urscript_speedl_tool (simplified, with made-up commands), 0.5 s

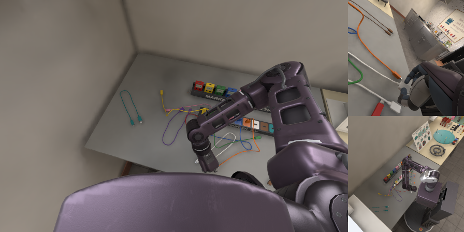R 137 597 84, 1 100 -2, 55 -2 -84, 6, tips 15 25 91, 15 50 92, 5 37 56, -8 34 50, -18 33 45. Base. Head 0 63. Camera 1433, 0 89 45, 100 0 0

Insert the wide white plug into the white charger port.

speedl(in_tool([0.000, 0.000, -0.012, 0.00, 0.00, 0.00]), a=5)
rq_move(255)
set_thumb([0.000, 0.000, 0.000])
set_index([0.000, 0.000, 0.000])
set_middle([0.000, 0.002, -0.004])
set_ring([0.000, 0.002, -0.006])
set_little([0.000, 0.003, -0.004])
set_base([0.000, 0.000, 0.000])
set_head([0.00, 0.00])
